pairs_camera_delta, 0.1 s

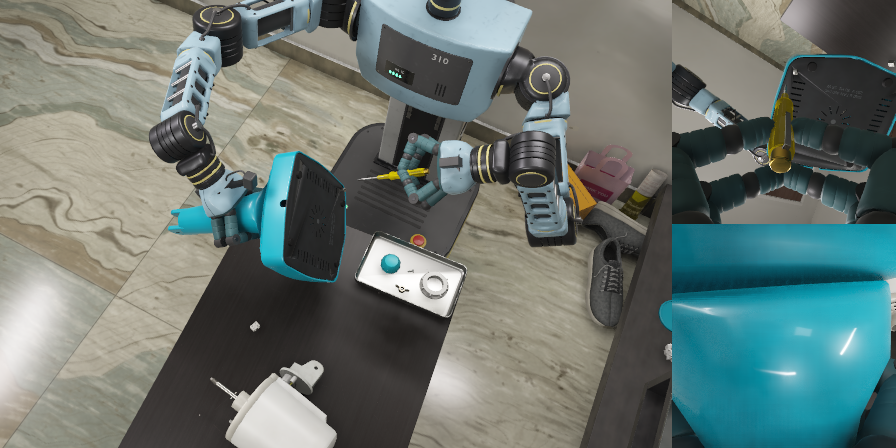R -134 23 1099, 52 73 45, -42 67 -61, 16, tips 19 -17 110, 19 15 108, -19 9 106, -19 -9 106. L 103 -85 1059, -86 5 50, 0 99 -10, 6, tips 19 10 107, 19 -12 107, -19 -5 108, -19 5 108. Camera 1157, 5 -47 -88

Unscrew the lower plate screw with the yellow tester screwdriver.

R: position x=+11 y=+19 z=-1 rotation rx=-6.4 ry=-0.2 rz=+3.2 grip=-15 thumb thumb_x=+0 thumb_y=+7 thumb_z=-5 index index_x=+0 index_y=-17 index_z=-20 middle middle_x=+0 middle_y=-13 middle_z=-15 ring ring_x=+0 ring_y=+11 ring_z=-11 | L: position x=+36 y=-16 z=-18 rotation rx=-29.7 ry=+1.4 rz=+12.3 grip=-6 thumb thumb_x=+0 thumb_y=-13 thumb_z=-10 index index_x=-3 index_y=+19 index_z=-18 middle middle_x=+0 middle_y=+20 middle_z=-20 ring ring_x=+0 ring_y=-20 ring_z=-20
